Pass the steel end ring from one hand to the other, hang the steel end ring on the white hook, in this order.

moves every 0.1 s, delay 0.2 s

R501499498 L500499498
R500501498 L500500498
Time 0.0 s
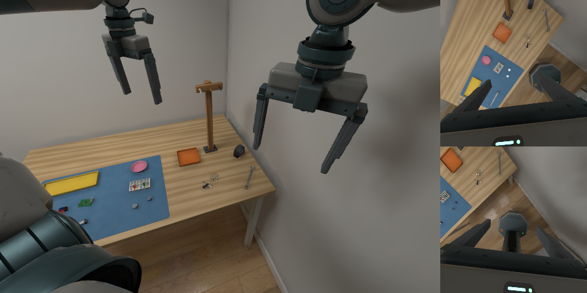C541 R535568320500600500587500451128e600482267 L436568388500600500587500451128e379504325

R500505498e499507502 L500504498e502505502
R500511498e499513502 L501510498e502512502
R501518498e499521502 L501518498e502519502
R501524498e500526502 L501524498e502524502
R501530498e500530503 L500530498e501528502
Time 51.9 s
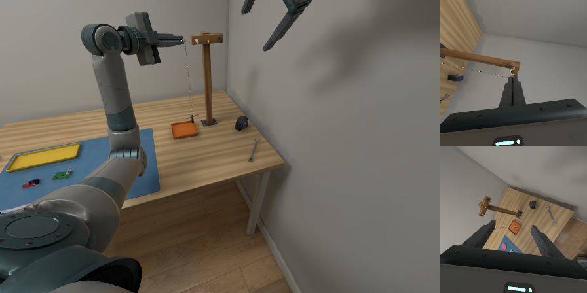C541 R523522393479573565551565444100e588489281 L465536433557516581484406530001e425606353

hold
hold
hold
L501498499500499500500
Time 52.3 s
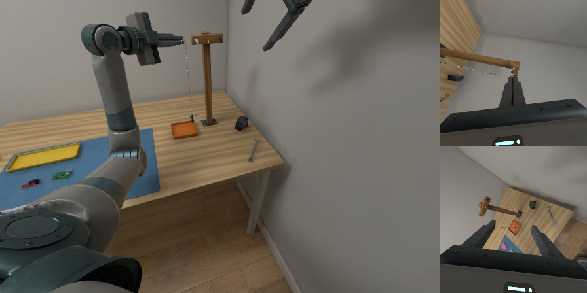C541 R523522393479573565551565444100e588489281 L465536433557516581484406530001e425606353

L502498499500498500500
L504498501500495500500
L506498502500492500500
L507498503501490500500
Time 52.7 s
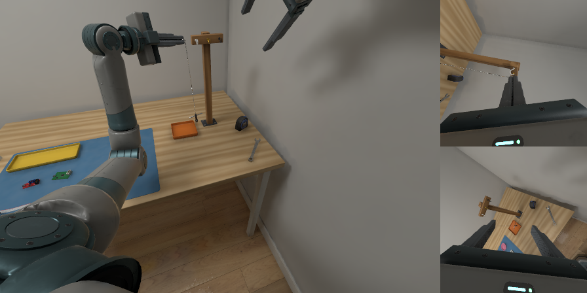C541 R523522393479573565551565444100e588489281 L466536433556516582483406530001e426606353

L508498503501489500500
L508498503501487500500
L509498504500485500500
L510498505500483500500
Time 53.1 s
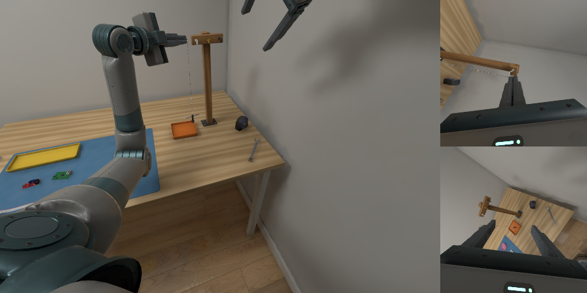C541 R523522393479573565551565444100e588489281 L468536435545515588480406527001e430607353

L511497506500482500500
L511497507500483500500
L511497508501485500500
L510499510500486499500
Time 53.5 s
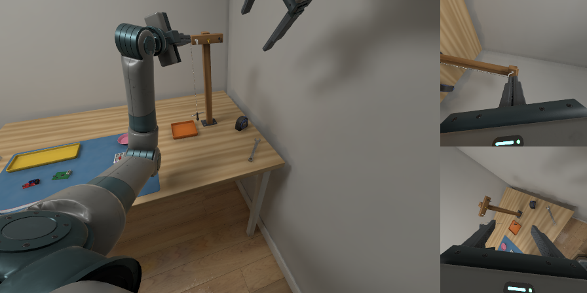C541 R523522393479573565551565444100e587489281 L471536437529516594475406523001e436607354

L510499511500488499500
L509499510500489500500
L509500508501491500500
L507500506501493500500
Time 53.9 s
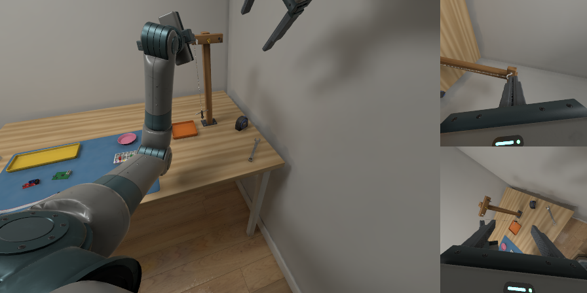C541 R522522393479573565551565444100e587489281 L474536441514516598471406519001e445605356

L505499505
L503499506
L502499506
L503500505
